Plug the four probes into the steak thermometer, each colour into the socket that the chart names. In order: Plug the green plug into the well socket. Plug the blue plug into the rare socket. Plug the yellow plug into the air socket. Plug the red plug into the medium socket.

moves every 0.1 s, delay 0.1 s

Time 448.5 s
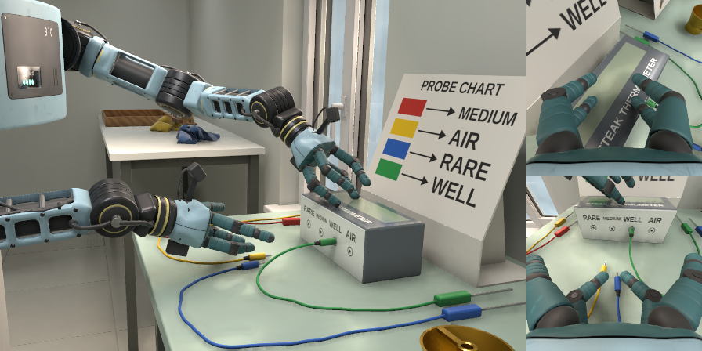C512 R492570452584530545547500412112t519408615i519592615m481516631r481484631e374551403 L537555474563561452440500420046t519531631i519469631m481466631r481533631e450519555

R500508499499499501500
Lm500498501
Lm500498500r500500501
R501501501500500500500 Lm500499500
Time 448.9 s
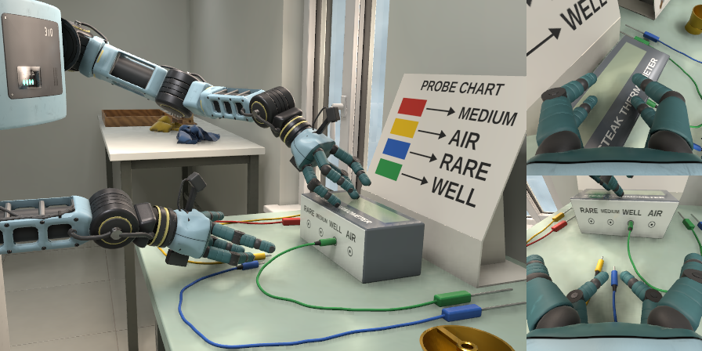C512 R492573451584531545548500412112t519408615i519592615m481516631r481484631e375549399 L537555474563561452440500420046t519531631i519469631m481467631r481533631e450519555

Lr500499501
hold
Lm500501500r500498500
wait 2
Lr500497500
Lm500502500
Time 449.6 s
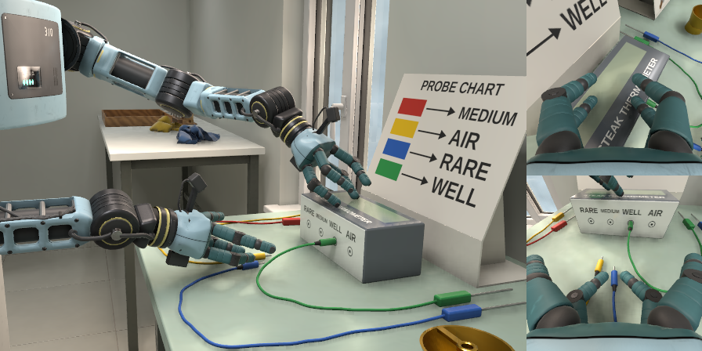C512 R492573451584531545548500412112t519408615i519592615m481516631r481484631e375549399 L538555474563561452440500420046t519531631i519469631m481467631r481533631e450519555

Lr500496500
Lm500503500
Lr500495500
Lm500504500
R500504501 Lr500494500
R501509500
R501512500 Lm500505500r500493500
R501511500
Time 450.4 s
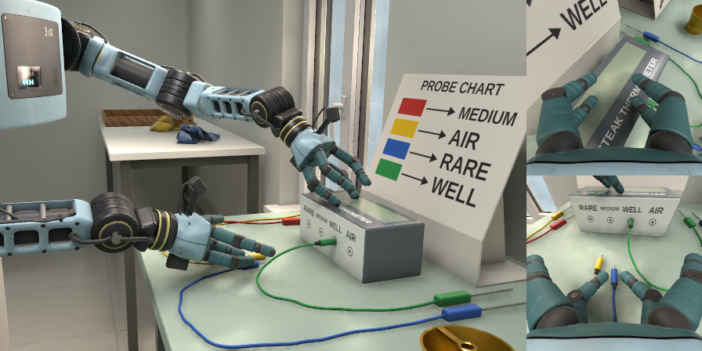C512 R492575451584531545548500412112t519408615i519592615m481516631r481484631e375549399 L538555474563561452440500420046t519531631i519469631m481467631r481533631e450519555

R500509500 Lm500506500
R500506500 Lr500492500
Lm500507500
R500502501 Lr500491500
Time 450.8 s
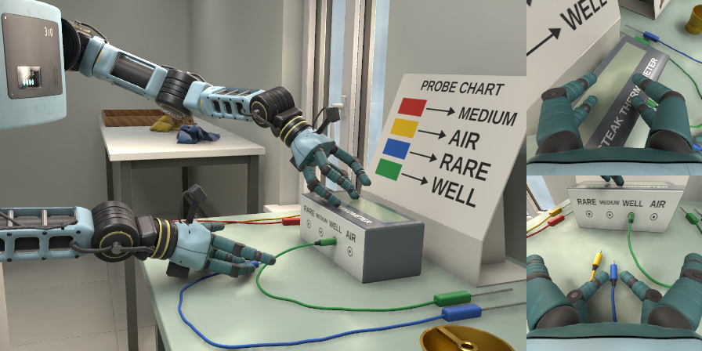C512 R492578451584531545548500412112t519408615i519592615m481516631r481484631e376548399 L537555474563561452440500420046t519531631i519469631m481467631r481533631e450519555

R500501501
Lm500508499
Lr500490499
Lm500509499
Rm500490498r500509499
Rm500486495r500514495 Lr500489499
Rm500486494r500514494 Lm500510498r500489498
Rm500486494r500514494 Lr500488498
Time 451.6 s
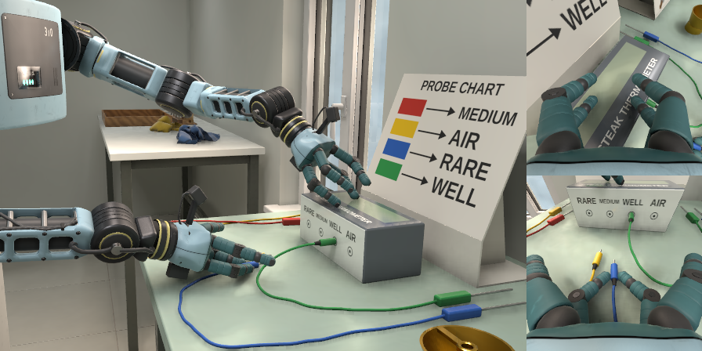C512 R492578451584531545548500412112t519408615i519592615m481512630r481488630e376548399 L537555474563561452440500420046t519531631i519469631m481467632r481533632e450519555

Rm500486494r500514494
Lm500511498
Lr500487498
Lm500511498
Lr500487498
Lr500486498
Lm500510499
Lr500486498
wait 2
R500492503 Lm500509500r500485498
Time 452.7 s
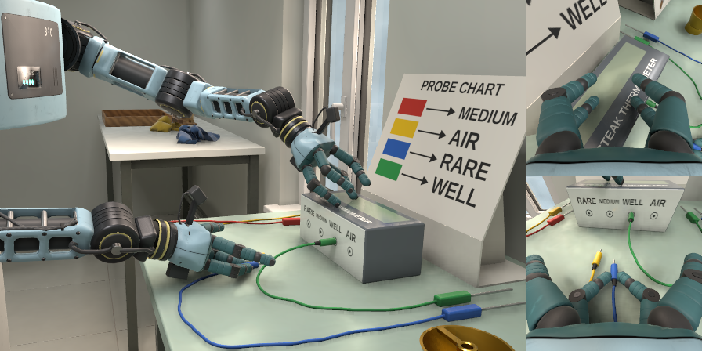C512 R492578451584531545548500412112t519408615i519592615m481511630r481489630e376548399 L537555474563561452440500420046t519531631i519469631m481469631r481533631e450519555

R498484507
R497476518500501500500
R497473529500502500500 Lr500486498
R500476540500504500500
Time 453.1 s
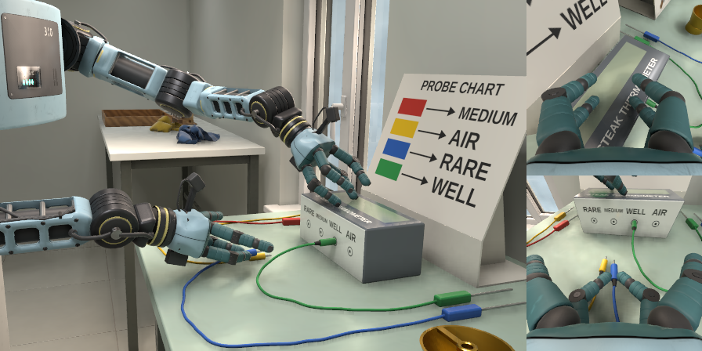C512 R491572454584531545547500412112t519408615i519592615m481511630r481489630e374550402 L537555474563562453440500420046t519531631i519469631m481470631r481531631e450519555

R504482547500506500500 Lm500508499
R510490551500507500500
R517496550500507500500
R525501542500506500500
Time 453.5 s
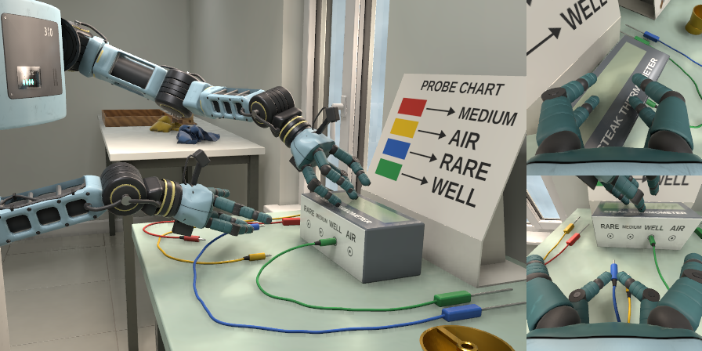C512 R493567470587531539541500409112t519408615i519592615m481511630r481489630e373559423 L537555474563562453440500420046t519531631i519469631m481470631r481530631e450519555

R530505532500506500500 Lr500488498
R532506519e527500529 Lm500507499
R531507509500503500500e527498515
R527506501e524497504
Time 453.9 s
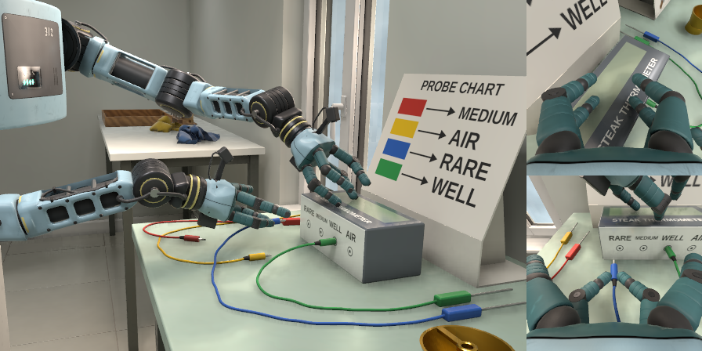C512 R503568480589531534536500407112t519408615i519592615m481511630r481489630e380561441 L537555474563561453440500420046t519531631i519469631m481470631r481530631e450519555

R521505498e519497501
R513503498500501500500e512498499 Lm500506500r500489498
Re506500499
R502500499
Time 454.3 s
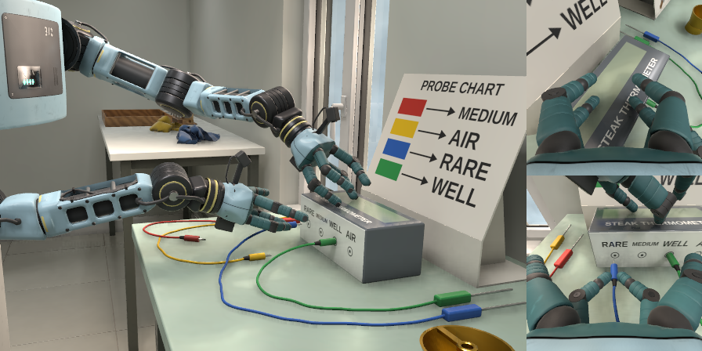C512 R509569480589531533534500406112t519408615i519592615m481511630r481489630e387560442 L537555474563561453440500420046t519531631i519469631m481470631r481530631e450519555

Lm500505500
hold
Lm500505499r500490498
hold
Lm500504499
hold
Lm500504500r500491499
hold
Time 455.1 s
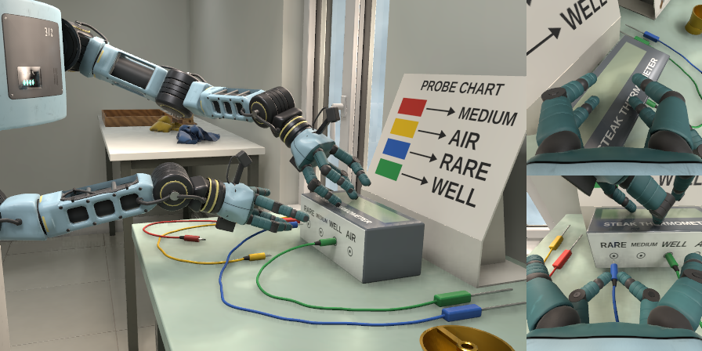C512 R510569480589531532534500406112t519408615i519592615m481511630r481489630e387560442 L537555474563561453440500420046t519531631i519469631m481470631r481530631e450519555

hold
R503501502 Lm500504500
R506501503500501500500 Lr500492499
R508500503 Lm500503500
R508500503
R509500503
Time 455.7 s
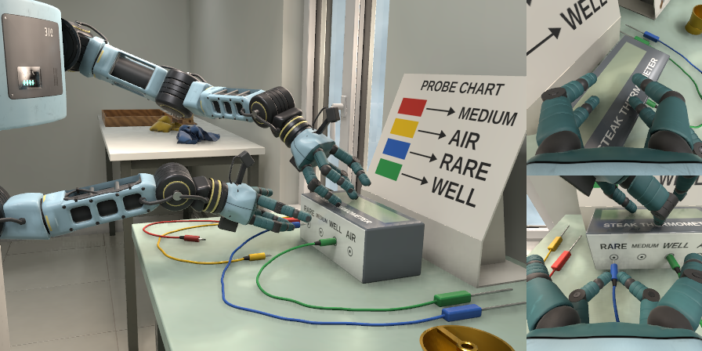C512 R511569480590531532533500406112t519408615i519592615m481511630r481489630e389560443 L537555474563561453440500420046t519531631i519469631m481470631r481530631e450519555

R509500504
R510501504 Lm500503501r500493500
R511500504 Lm500502501
R512500504
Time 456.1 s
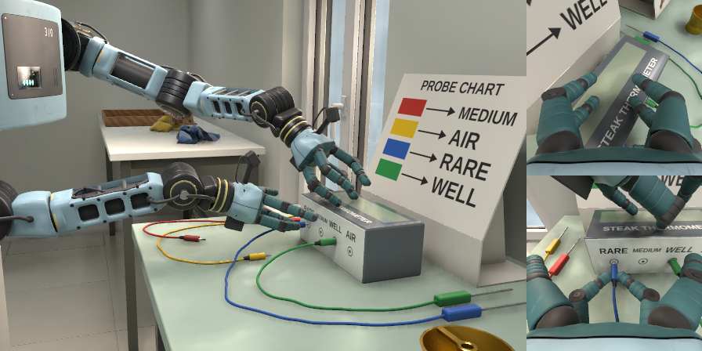C512 R514569481590531532533500406112t519408615i519592615m481511630r481489630e391559444 L537555474563561453440500420046t519531631i519469631m481470631r481530631e450519555

R511500504
Lr500495499
hold
R501503500 Lm500502500
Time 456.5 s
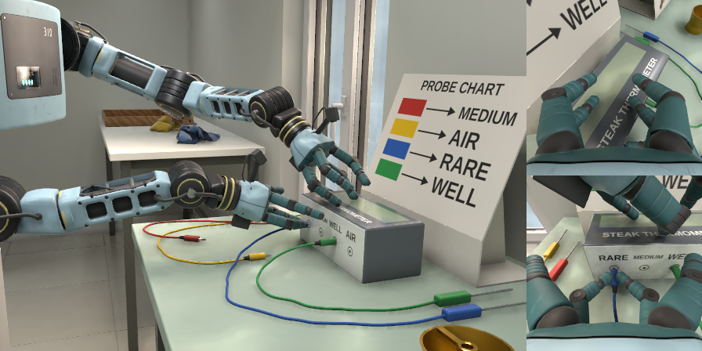C512 R516569482590531532533500406112t519408615i519592615m481509629r481491629e394558445 L537555474563561453440500420046t519531631i519469631m481469631r481529631e450519555

R498504499
R497504499 Lr500496500
R497504499
Lm500501500
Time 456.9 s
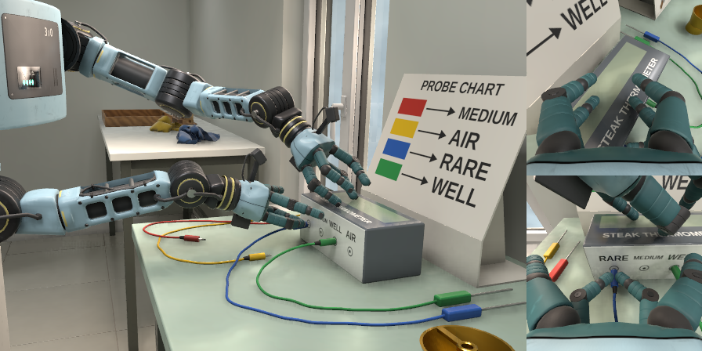C512 R516569482590530532533500406112t519408615i519592615m481509629r481492629e394559445 L537555474563561453440500420046t519531631i519469631m481470631r481530631e450519555

R500504500 L501510502
Lm500499500
L501509502
Lr500496499
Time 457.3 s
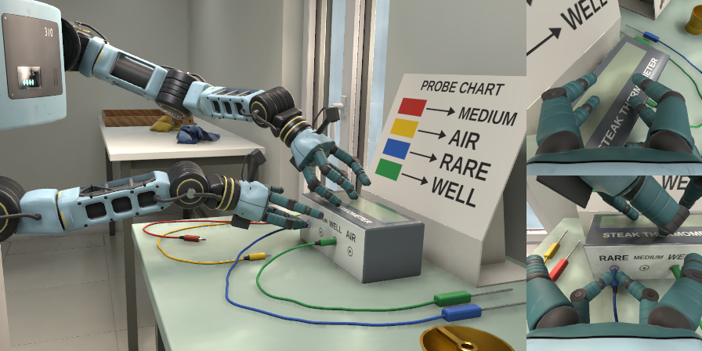C512 R516569482590530532533500406112t519408615i519592615m481509629r481492629e393559445 L537555474563561452440500420046t519531631i519469631m481470631r481530631e450519555

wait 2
Rm500506499r500494499 Lr500497500
Lm500499501
R500503500m500506499r500494499
Rm500506498r500494498 Lm500498501
Rm500506500r500494500
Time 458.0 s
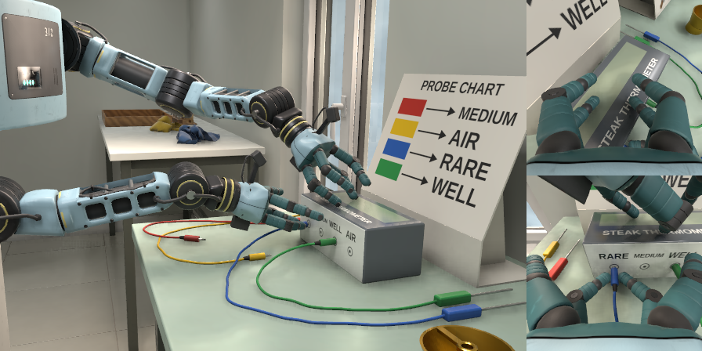C512 R516569482590531532533500406112t519408615i519592615m481514629r481487628e393559445 L537555474563561453440500420046t519531631i519469631m481470631r481531631e450519555

Rm500503502r500497502
Rm500499502r500501502 Lm500497501
Rm500498502r500502502 Lr500498501
Rr500501502
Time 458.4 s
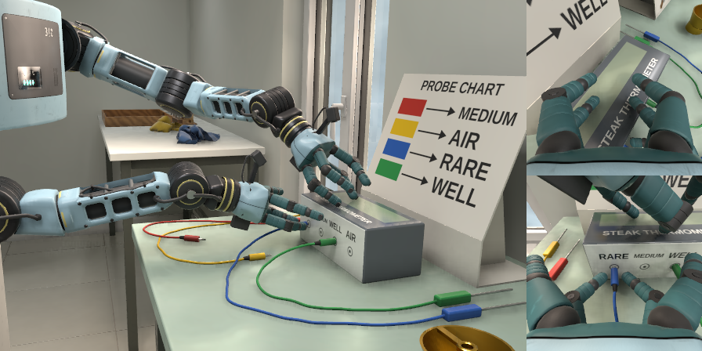C512 R516569482590531532533500406112t519408615i519592615m481518629r481482629e393559445 L537555474563562453440500420046t519531631i519469631m481470631r481530631e450519555

Rm500499501
Lm500497501
hold
Lm500496501
Lr500499501
R499501499 Lr500499500
R495502498500499499500
R491503497 Lr500499500
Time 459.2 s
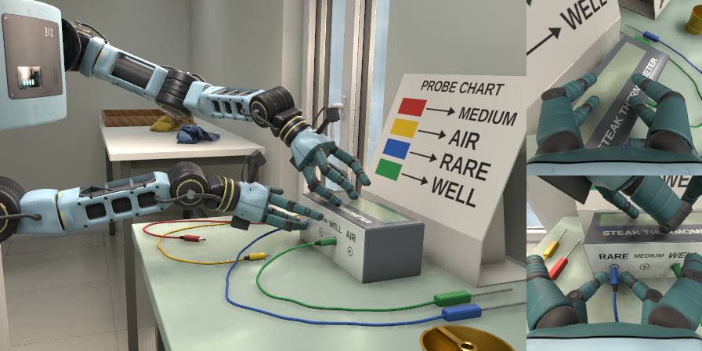C512 R516569482590531532533500406112t519408615i519592615m481517631r481483631e393559445 L537555474563562452440500420046t519531631i519469631m481470631r481530631e450519555

R489503497501499498500 Lm500495501r500500501
R490503497501499498500 Lr500500501
hold
Lr500501500
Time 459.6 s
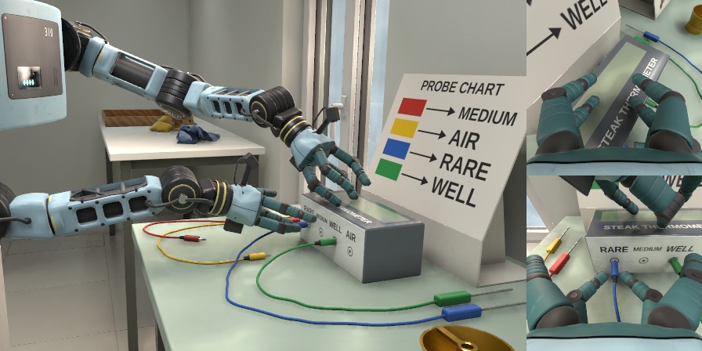C512 R513570481590529533534500406112t519408615i519592615m481517631r481483631e390560443 L537555474563562453440500420046t519531631i519469631m481470631r481530631e450519555

Lm500494501
hold
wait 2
Rm500493501r500507501
Rm500486495r500514495 Lm500493501r500501501
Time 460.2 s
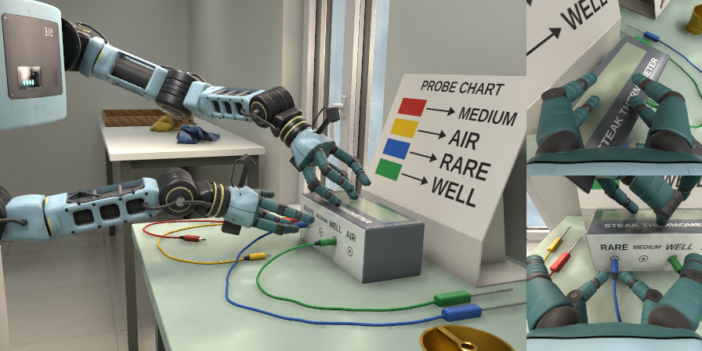C512 R512570481590528533535500406112t519408615i519592615m481517631r481483631e389560442 L537555474563562453440500420046t519531631i519469631m481470631r481530631e450519555

Rm500486494r500514494
Rm500486494r500514494 Lr500502501
Rm500486493r500514493
Lm500492501
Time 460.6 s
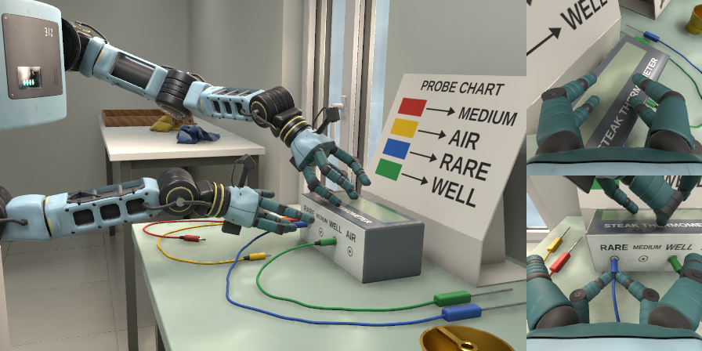C512 R512570481590528533535500406112t519408615i519592615m481509629r481491629e389560442 L537555474563562453440500420046t519531631i519469631m481470631r481530631e450519555

hold
hold
Lr500503501
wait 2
R504500501 Lm500491501
R507499503 Lm500491500r500504500
R510499504
R512500505
R511500505
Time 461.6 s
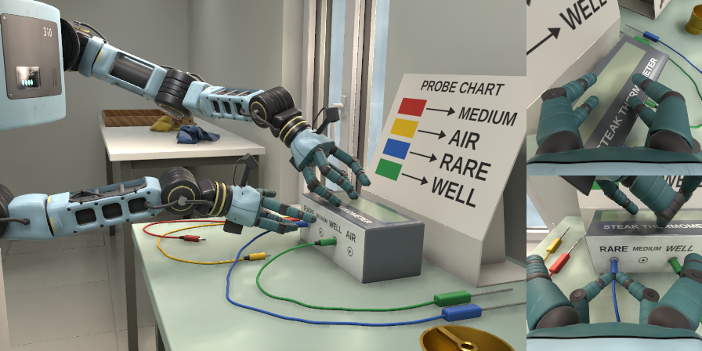C512 R513570481590529533535500406112t519408615i519592615m481509629r481491629e390560442 L537555474563561453440500420046t519531631i519469631m481468631r481529630e450519555

Lm500492501r500506501
R503499502 L501510503
R500499500 Lr500507501
R497500499 Lm500493501
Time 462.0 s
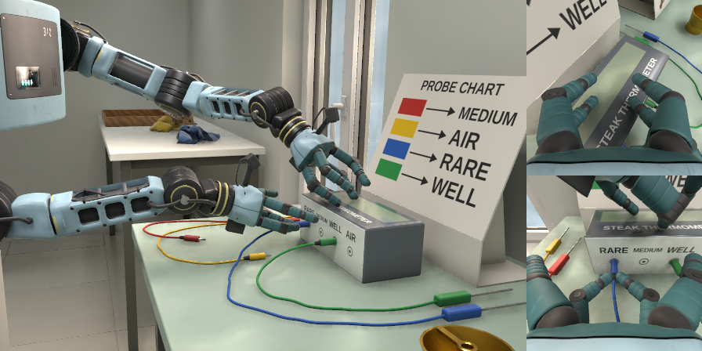C512 R514570481590529533535500406112t519408615i519592615m481509629r481491628e391559443 L537555474563561453440500420046t519531631i519469631m481468631r481529630e450519555

R497500499 Lr500508502
R498500500
R500500500 L501510503
hold
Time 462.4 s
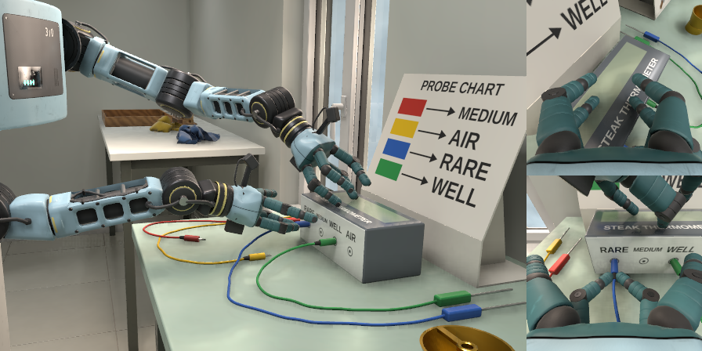C512 R513570481590528533535500406112t519408615i519592615m481509629r481491629e390560442 L538555474563561452440500420046t519531631i519469631m481470631r481531631e450519555

L501509503
Lm500490502
hold
R500500500 Lr500507501
hold
